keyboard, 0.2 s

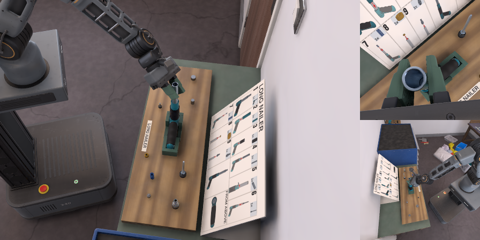R 8 897 685, 60 62 -52, -65 0 -76, 19. Camera 1132, 2 84 54, 100 -2 0

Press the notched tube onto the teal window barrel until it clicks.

> a1 r5 x19
